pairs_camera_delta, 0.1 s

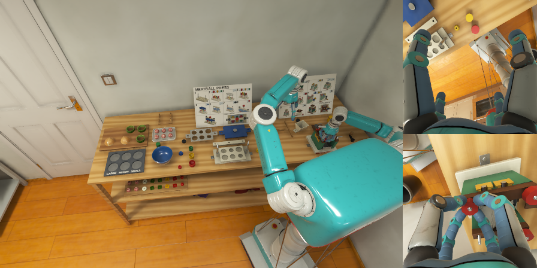R 781 29 1366, 3 65 76, 79 -48 39, 18, tips 0 -15 122, 16 0 123, 0 16 122, -15 0 123. L 437 -129 1133, 4 65 76, 93 -29 20, 126, tips 0 73 123, 73 0 123, 0 -73 123, -73 0 123. Base. Camera 1211, -4 -65 -76

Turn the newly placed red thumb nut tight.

R: position x=+1 y=+0 z=-1 rotation rx=+0.0 ry=+0.4 rz=+0.4 grip=-3 thumb thumb_x=+0 thumb_y=-2 thumb_z=+0 | L: position x=+0 y=+0 z=+0
